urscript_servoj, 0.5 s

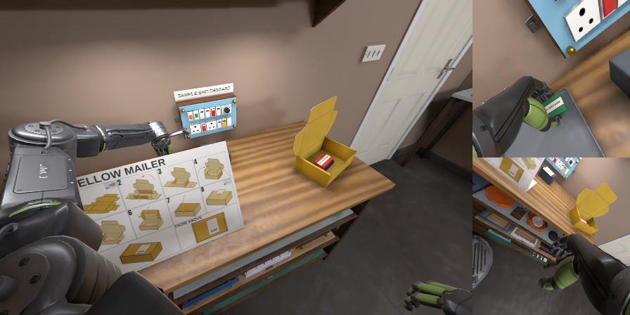R joints 51 89 -61 138 82 -45 -1, 330 -236 132, 1 1 -100, 64 77 2, 63, tips 15 8 125, 21 86 125, 4 86 125, -13 86 121, -27 88 109. L joints 94 74 -120 73 59 -48 75, 485 633 53, 0 0 -100, -57 -82 -1, 39, tips 16 -19 124, 21 -74 125, 4 -74 125, -12 -74 122, -27 -70 109. Torso joints 453. Base. Head 31 40. Camera 95 46 591, 65 40 -65, 52 -85 0
servoj([0.8819, 1.5454, -1.0696, 2.4002, 1.4320, -0.7935, -0.0196]) # right
rq_move(88) # right
set_thumb([0.015, 0.008, 0.125]) # right
set_index([0.021, 0.086, 0.125]) # right
set_middle([0.004, 0.086, 0.125]) # right
set_ring([-0.013, 0.086, 0.121]) # right
set_little([-0.027, 0.088, 0.109]) # right
servoj([1.6442, 1.2900, -2.1003, 1.2744, 1.0339, -0.8332, 1.3100]) # left
rq_move(150) # left
set_thumb([0.016, -0.019, 0.124]) # left
set_index([0.021, -0.074, 0.125]) # left
set_middle([0.004, -0.074, 0.125]) # left
set_ring([-0.012, -0.074, 0.122]) # left
set_little([-0.027, -0.070, 0.109]) # left
set_torso([0.453])
set_base([0.000, 0.000, 0.0000])
set_head([0.5472, 0.6993])

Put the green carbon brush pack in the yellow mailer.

servoj([0.8819, 1.5447, -1.0696, 2.3992, 1.4321, -0.7938, -0.0200]) # right
servoj([1.6719, 1.3060, -2.0826, 1.2920, 1.0413, -0.8708, 1.2788]) # left
rq_move(190) # left
set_thumb([0.015, -0.040, 0.119]) # left
set_index([0.020, -0.061, 0.123]) # left
set_middle([0.004, -0.067, 0.123]) # left
set_ring([-0.012, -0.071, 0.121]) # left
set_little([-0.027, -0.069, 0.109]) # left
set_base([0.000, 0.000, 0.0001])
